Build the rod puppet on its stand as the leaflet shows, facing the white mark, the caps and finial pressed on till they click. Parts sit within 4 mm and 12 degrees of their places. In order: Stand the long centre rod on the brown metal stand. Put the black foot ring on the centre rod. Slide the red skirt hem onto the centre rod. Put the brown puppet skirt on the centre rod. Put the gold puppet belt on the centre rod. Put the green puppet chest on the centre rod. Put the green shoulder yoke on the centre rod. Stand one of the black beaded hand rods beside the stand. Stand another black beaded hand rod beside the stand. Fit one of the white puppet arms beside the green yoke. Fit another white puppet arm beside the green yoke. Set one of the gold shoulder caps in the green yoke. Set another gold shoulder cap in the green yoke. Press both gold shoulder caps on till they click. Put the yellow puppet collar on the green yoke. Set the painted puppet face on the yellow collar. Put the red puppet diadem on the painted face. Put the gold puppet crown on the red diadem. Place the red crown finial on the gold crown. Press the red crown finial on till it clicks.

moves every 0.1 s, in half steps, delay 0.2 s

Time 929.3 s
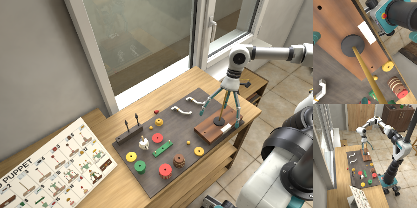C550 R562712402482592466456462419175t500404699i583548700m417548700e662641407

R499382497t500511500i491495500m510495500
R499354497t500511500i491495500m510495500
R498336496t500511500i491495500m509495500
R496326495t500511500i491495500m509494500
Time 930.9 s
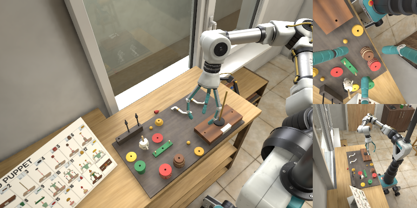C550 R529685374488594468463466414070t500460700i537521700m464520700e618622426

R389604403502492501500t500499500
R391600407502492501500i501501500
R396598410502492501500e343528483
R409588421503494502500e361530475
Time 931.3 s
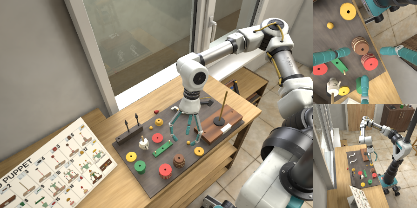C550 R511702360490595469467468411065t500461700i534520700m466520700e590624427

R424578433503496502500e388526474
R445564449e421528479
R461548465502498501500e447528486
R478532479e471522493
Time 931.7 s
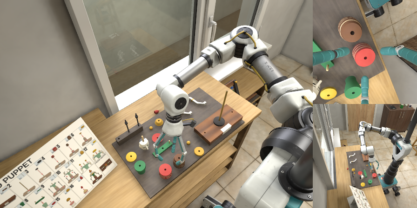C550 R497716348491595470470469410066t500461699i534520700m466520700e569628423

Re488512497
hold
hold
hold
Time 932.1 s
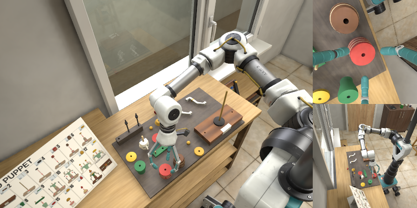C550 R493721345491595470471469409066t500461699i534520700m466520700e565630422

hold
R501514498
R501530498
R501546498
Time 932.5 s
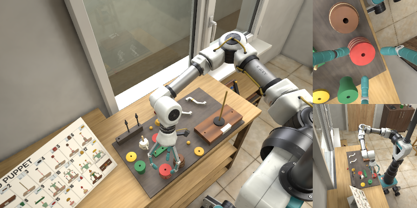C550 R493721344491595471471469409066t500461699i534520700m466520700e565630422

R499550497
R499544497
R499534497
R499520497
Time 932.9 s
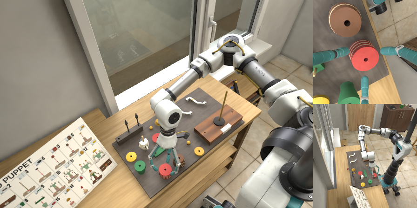C550 R493728345491595470471469409066t500461699i534520700m466520700e564635422

hold
hold
hold
hold
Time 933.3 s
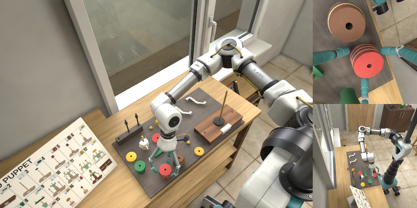C550 R493732345491595470471469409066t500461699i534520700m466520700e563636422

Rt500506500i495497500m505497500
Rt500511500i490494500m510494500
Rt500511500i490494500m510494500
Rt500501499i496498498m504498498
Rt500507497i488493496m512493496
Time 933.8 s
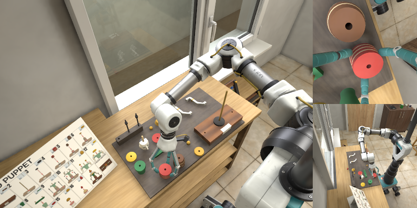C550 R493732344491595471471469409054t500468700i530517700m470517701e563636421

Rt500513496i480489494m520489494
Rt500514496m520490494
Rt500513497i480490495
R501486498
R501464498
R510434507
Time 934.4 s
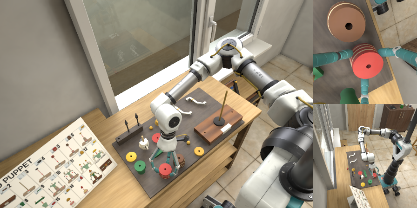C550 R493732344491595471471469409052t500469698i529516699m471516699e563636422

R528408523
R552392544500504500500
R577386565500506500500
R596388580500508500500
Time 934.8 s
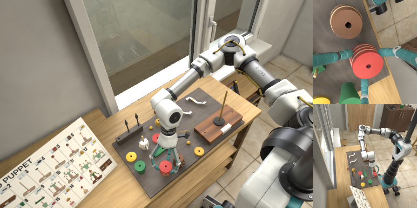C550 R495722347491595471471469409052t500469698i529516699m471516699e570630424

R604390590500508500500
R607394592500508500500e676470508
R609394593498508499500e675478496
R609394593499510497500
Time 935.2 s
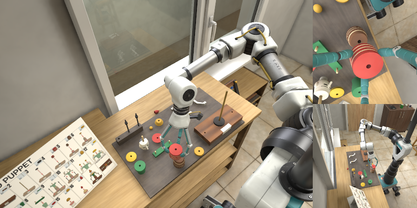C550 R510704360489595471467469411052t500469698i529516699m471516699e596623428

R609394593499510497500i479490494m520490494
R610394591501510498500
R610394591501510498500
R607396592501510498500
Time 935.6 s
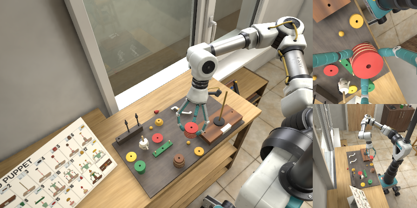C550 R527688375487595471462469413052t500469698i529517699m471516699e623622425

R604398590499508497500
R596408583499508497500e592514462
R586420573499506497500e572510466
R570438561501506498500
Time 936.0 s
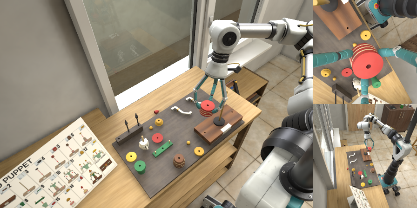C550 R544672390485595472458468415052t500469698i529517699m471516699e642625418

R553460547
R537476531
hold
hold
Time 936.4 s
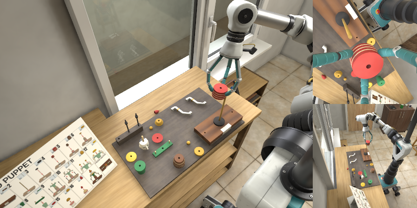C550 R555662400485595472455468416052t500469698i529517699m471516699e649626415

Rt500512498i479491495m521491495
hold
R499498497
R501498498
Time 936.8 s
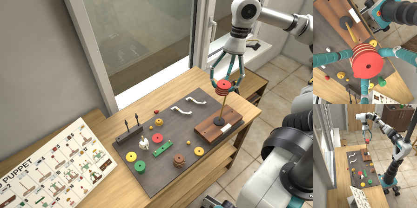C550 R557662402485595473455469416052t500469698i529517699m471517699e650626415

R512502503
R523504508501500498500
R531506511
R531508511499500497500
R523508508
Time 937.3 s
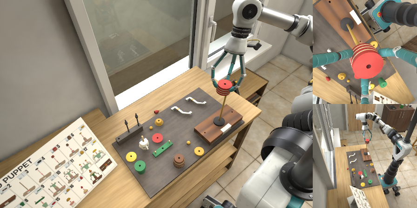C550 R559662403485595473455469416052t500469698i529517699m471517699e651627414

R516508505
R509508501501500498500
R504510498i478491494
R501514496
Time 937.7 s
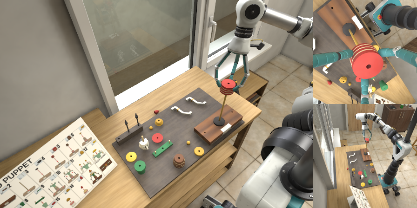C550 R563664405486595472455469416052t500469698i529517699m471517699e654629413

R499518497
R499524497
R501532496
R501544496
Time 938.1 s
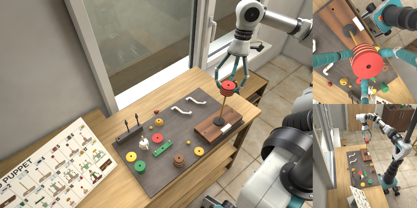C550 R564667405487595473455470416052t500470698i529517699m471517699e655630412

R501558496
R501582496
R501604496
R499622497
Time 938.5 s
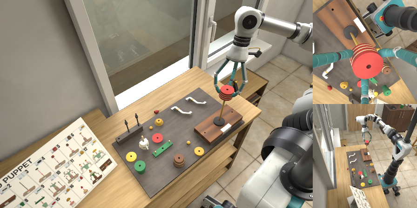C550 R564676405487595473454470416052t500470698i529517699m471517699e657633411

R499632497t500511497m522492494
R499634497
R501630496
R502616497
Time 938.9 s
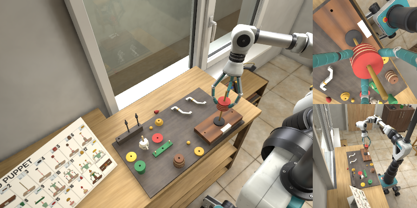C550 R563694405487595473455470416052t500470698i529517699m471517699e659637410

R502600497
R501578496
R499556497
R499534497
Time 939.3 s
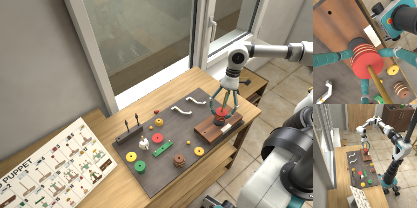C550 R564714405487595473455470416052t500470698i529517699m471517699e660641409

hold
hold
hold
Rt500507499i483493496m516493496
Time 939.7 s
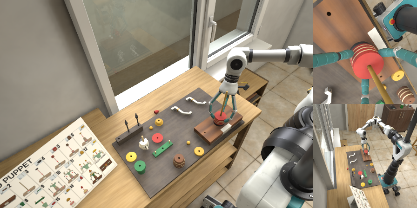C550 R564719405487595473455470416052t500470698i529518699m471518699e660642409

Rt500502500i494498499m506497499
Rt500499500i501500500m499500500
R499498497t500499500i501500500m499501500
Rt500498500i501501500m499501500
Rt500498500i501501500m498501500
Rt500497500i502501500m498501500
Rt500498500
Rt500497500i501500500m499500500
Rt500497501
R499492497
R499474497t500498501
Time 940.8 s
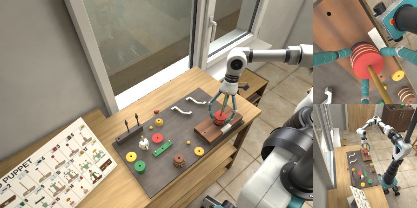C550 R564719405487595473455470416062t500463698i533519699m468520699e660642409

R499448497
R499412497
R501380496
R499352497
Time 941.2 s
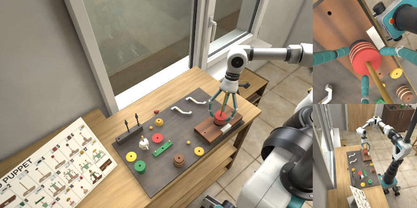C550 R564712405487595473454470416063t500462699i533519699m468519699e661641409

R499334497
R499324497m499500500
R499320494
R492320490e466438516
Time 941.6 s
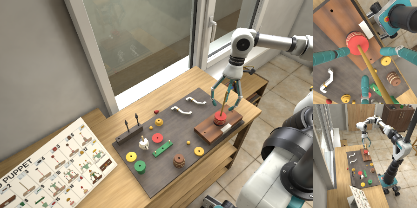C550 R564688405486595473454470416064t500462699i533519699m467519699e659638410

R483332479500498500500
R454392453506494499500
R424462426511488498500
R403540407515482495500
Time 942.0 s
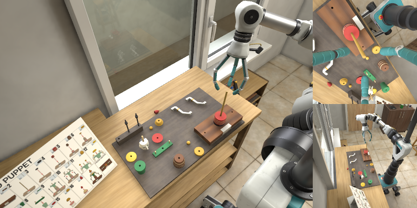C550 R561662403486596474455471416064t500462699i533519699m467519699e652628414

R396586403517480497500e411466537
R399608402517480497500e399470537
R401618404516480498500
R402620405517480497500
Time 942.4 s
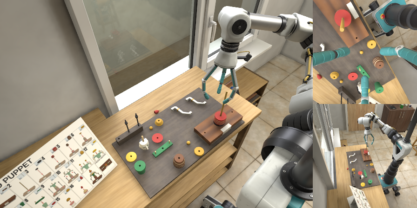C550 R548670391491598480462478410064t500462699i533519699m467519699e641622419

R400622405517478497500
R401620404517478497500e323488522
R401620404516478498500e311494507
R406618407514480497500
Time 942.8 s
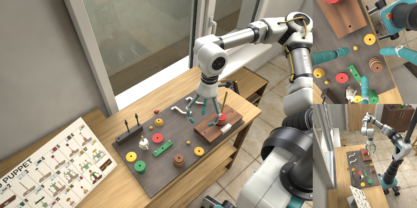C550 R530691375496599490474489404064t500462699i533519699m467519699e610616425

R411612410514482497500
R420600421511486498500
R433588434510488499500
R451572451
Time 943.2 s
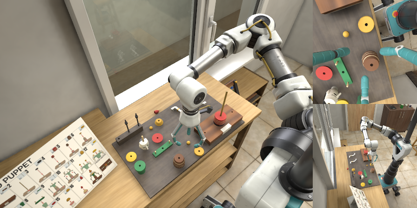C550 R516710362500600497484497401064t500462699i533519699m467519699e578617423

R467556466
R482534481
hold
R499504494500500500500
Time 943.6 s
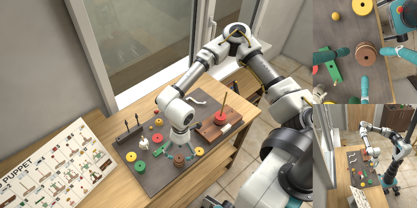C550 R509719356500600500487500401064t500462699i533519699m467519699e566621420

R501500496
hold
hold
R499512497t500505500i496498500m504498500
R499526497
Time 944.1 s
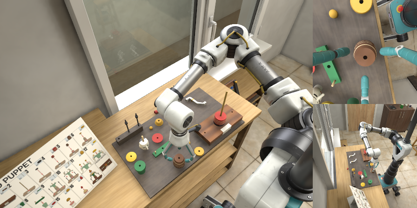C550 R509721355500600500487500401064t500462699i533519699m467519699e564622420

R499538497t500501500i500500501m500500501
R499540497t500505499i494496499m506496499
R499534497t500501500i499499500m502499500
R501528496t500505499i494496499m506496499
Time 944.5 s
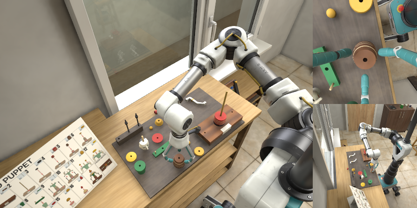C550 R509726355500600500487500401055t500466699i530517699m470517699e562625420

Rt500498501i502501501m498501501
hold
hold
hold
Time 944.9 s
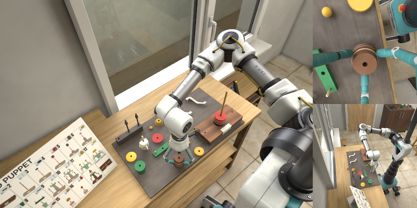C550 R509729355500600500487500401053t500467700i528516700m472516700e561627420

hold
Rt500506500i495497500m505497500
hold
Rt500501500i499499500m505497500
Rt500505498i494496498m505497498
Rt500512497i486492496m513492496
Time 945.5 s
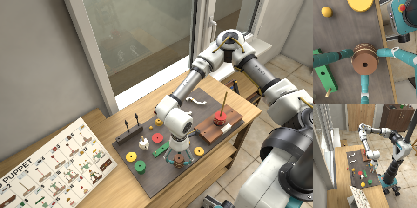C550 R509729355500600500487500401049t500468700i528516700m474515700e561627420

Rt500518495i478487493m520488493
Rt500519495i477487493m521488493
Rt500518495i478486493m521488493
R499486497t500517496e508488503
R499464497e512474500
